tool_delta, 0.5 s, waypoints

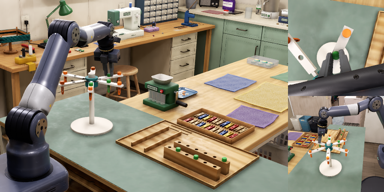R -140 613 1937, 8 97 25, 96 0 -28, 17. Base. Camera 869, 1 35 94, 100 -4 0

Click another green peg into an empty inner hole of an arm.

R501501495502499500514 B500500500
